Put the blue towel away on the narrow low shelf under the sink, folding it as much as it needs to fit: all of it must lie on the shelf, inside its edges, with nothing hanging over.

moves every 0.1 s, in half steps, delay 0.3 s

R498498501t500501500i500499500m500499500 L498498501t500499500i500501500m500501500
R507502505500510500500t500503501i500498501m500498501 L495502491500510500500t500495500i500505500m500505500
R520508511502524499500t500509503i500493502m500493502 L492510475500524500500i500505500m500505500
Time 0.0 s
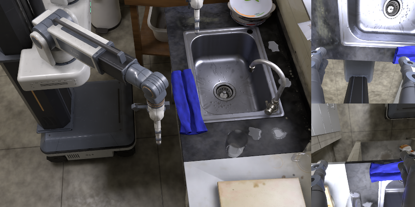C559 R487802410499600500494500600126t500425646i512574647m488574647e469744427 L531799537499600500506500400126t500575645i512426647m488426647e507740544

R531514517502534499500t500504501i500497501m500497501 L490516462502534499500t500495500i500505500m500505500
R532516519502536499500t500508503i500494502m500494502 L489518460501536497500t500496500i500504500m500504500
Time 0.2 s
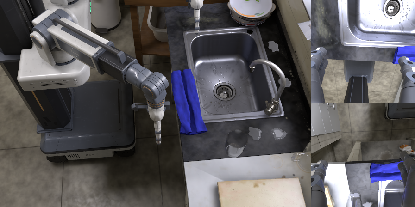C559 R487802410499600500495500600126t500426646i512573647m488573647e469744427 L531799537499600500506500400126t500574646i512427647m488427647e507740544

R532516519501536497500t500496498i500503499m500503499 L489518460501536497500t500496500i500505500m500505500
R532514516501538497500t500495498i500503498m500503498 L488518459502538499500
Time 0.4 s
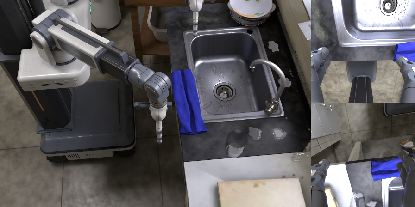C559 R490803412499600501505499600123t500430647i512570648m488570648e471745427 L531801533499600500495500400123t500570646i512431647m488431647e507741542

R532514516502538499500i500504498m500504498 L488518459502538499500t500499501
R533514518502536499500 L490518459499538498500t500488503i500509502m500509502
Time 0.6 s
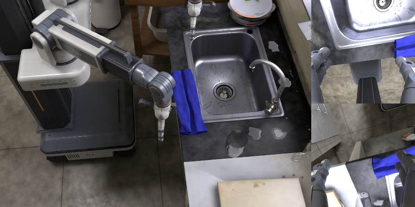C559 R494805414500600501519499598118t500433648i512568649m488568649e474746428 L530803529500600501482501402118t500568646i512433647m488433647e506743538

R533516518501536497500 L489518460499538498500t500497501i500503501m500503501
R533516518501538497500 L488518459500538500500t500489501i500509501m500509501
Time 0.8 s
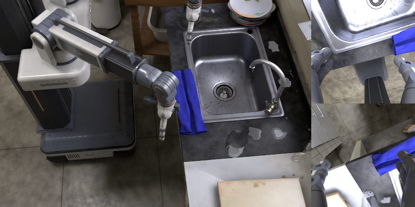C559 R498807415501600501532499595125t500428646i512570647m488570647e477748429 L528805524500600502468502405113t500566646i512436647m488436647e504745534

R532516519502538499500 L489518460502536499500t500505498i500495499m500495499
R532514519502538499500 L489518460501536497500
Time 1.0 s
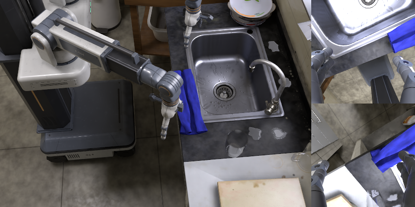C559 R501809417501600502545498589126t500427646i512571647m488571647e480749430 L528807520501600501455502411105t500561648i512440648m488440648e503747530

R533514518502536499500 L489518460501536497500t500507498
R533514518502536499500 L488518459500538500500i500497499m500497499
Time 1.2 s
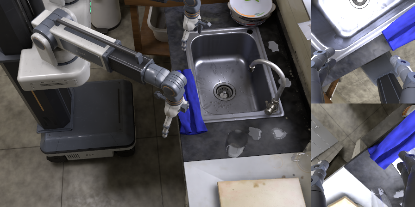C559 R505811419502600502557498582126t500427646i512572647m488572647e483751432 L526809516501600502443502418099t500558648i512443648m488443648e502749526

R533516518501536497500 L489516458500538500500
R532516519501538497500 L489516460502538499500
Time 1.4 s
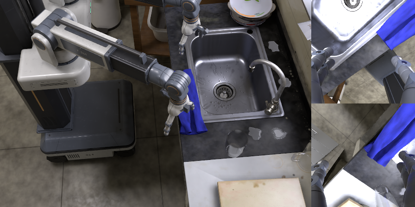C559 R509813421502600502568497573126t500427646i512572647m488572647e486752433 L525812511503600502433503426109t500563646i512438647m488438647e501751523

R531514517502538499500 L489518460501536497500
R533514518502538499500 L489518460499536498500
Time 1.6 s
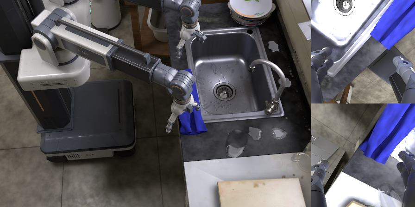C559 R512815422503600502577497564126t500427646i512572647m488572647e489754434 L524814507503600502423503436112t500565646i512436647m488436647e500753519

R533514518501536497500 L489518460500538500500
R532514519501536497500 L489518460502538499500
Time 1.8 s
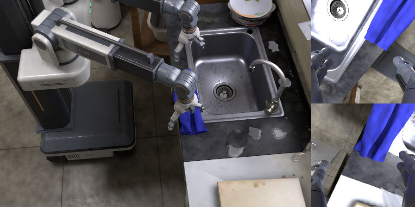C559 R516817424503600502585496552126t500427646i512572647m488572647e492756436 L523816502503600502415504448112t500565646i512436647m488436647e499754515

R531514517502534499500 L489516460501534497500
R527514514500532500500 L490514467499532498500
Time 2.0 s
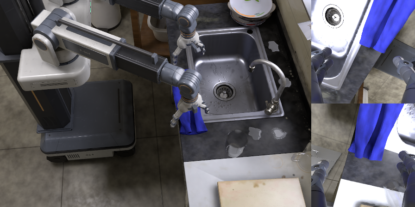C559 R520819426504600502592496540126t500427646i512572647m488572647e495757437 L522818498504600501409504460112t500565646i512436647m488436647e498756511

R518508511500522500500 L491510477500522500500
R507500508499510498500 L495502491500510500500
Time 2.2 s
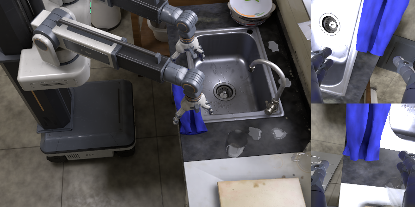C559 R523821428505600501596495527126t500427646i512572647m488572647e497759438 L521820493505600501404505473112t500565646i512436647m488436647e497758507

hold
R498496501 L498496501
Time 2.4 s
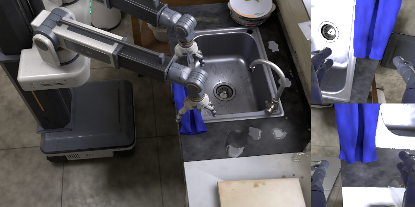C559 R526823429504600501598495517126t500427646i512572647m488572647e501760439 L521822490505600501401505484112t500565646i512436647m488436647e496760504

hold
hold
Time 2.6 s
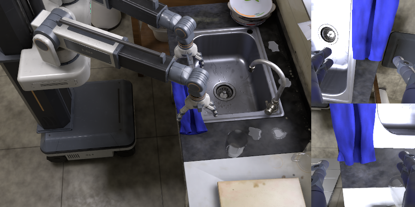C559 R527823429505600500599495514126t500427646i512572647m488572647e501761440 L520823489505600501401505486112t500565646i512436647m488436647e496760503

hold
R497494502 L498494504
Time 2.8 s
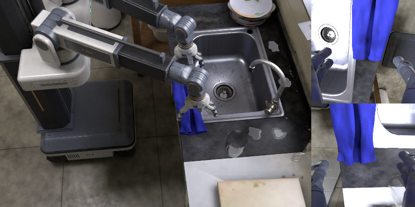C559 R527823429505600500599495514126t500427646i512572647m488572647e501761440 L520823489505600501401505486112t500565646i512436647m488436647e496760503

hold
R497494502
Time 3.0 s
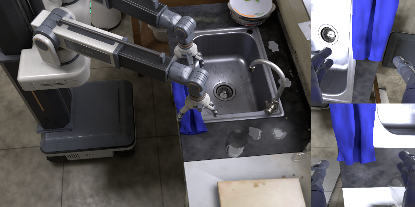C559 R527823429505600500599495514126t500427646i512572647m488572647e501761440 L520823489505600501401505486112t500565646i512436647m488436647e496760503

hold
hold
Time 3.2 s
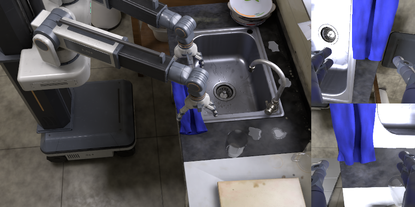C559 R527822429505600500599495515126t500427646i512572647m488572647e501761440 L520822489505600501401505486112t500565646i512436647m488436647e496760503

R487526498 L486526504t500499500i500501500m500501500
R477556492 L477554504
